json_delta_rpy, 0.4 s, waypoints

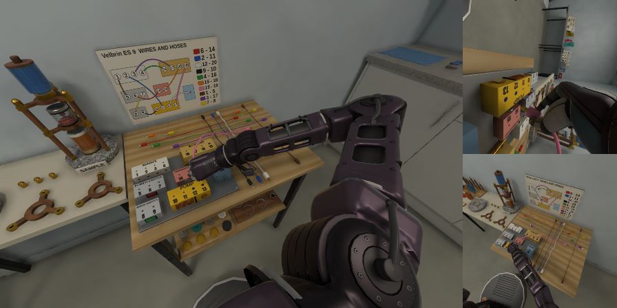R 436 -168 112, 76 9 -65, -12 99 0, 3, tips 15 29 104, 13 51 105, 6 38 52, -9 36 47, -18 35 43. Base. Head -39 47. Camera 113 -53 532, 53 -43 -73, -63 -78 0

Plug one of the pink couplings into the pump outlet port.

{"arm": {"position": {"x": -20.1, "y": -5.3, "z": -6.3}, "rotation": {"roll": 1.0, "pitch": -7.4, "yaw": 9.0}, "grip": 0.01, "thumb": {"thumb_x": -1.0, "thumb_y": 15.0, "thumb_z": -5.0}, "index": {"index_x": 2.8, "index_y": -16.7, "index_z": -6.8}, "ring": {"ring_x": -0.2, "ring_y": 0.2, "ring_z": -0.1}, "little": {"little_x": 0.3, "little_y": 0.0, "little_z": 0.0}}}
